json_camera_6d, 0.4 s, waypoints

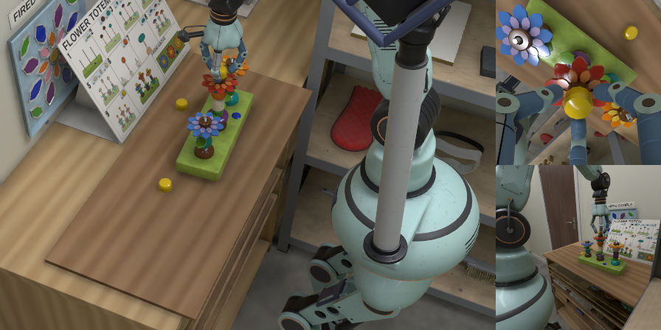R -64 -222 1730, -7 67 74, 20 -72 67, 38, tips 0 -27 146, 24 13 147, -23 14 147. Base. Camera 1378, 8 -67 -74
{"arm": {"position": [-0.064, -0.222, 1.730], "rotation": [-0.977, -0.196, 0.083, 0.201, -0.718, 0.667], "gripper": 0.038, "thumb": [0.000, -0.027, 0.146], "index": [0.024, 0.013, 0.147], "middle": [-0.023, 0.014, 0.147]}, "base": [0.000, 0.000, 0.000]}

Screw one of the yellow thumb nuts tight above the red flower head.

{"arm": {"position": [-0.065, -0.222, 1.730], "rotation": [-0.716, 0.483, -0.503, -0.694, -0.566, 0.444], "gripper": 0.038, "thumb": [0.000, -0.027, 0.146], "index": [0.024, 0.013, 0.146], "middle": [-0.024, 0.014, 0.147]}, "base": [0.000, 0.000, 0.000]}
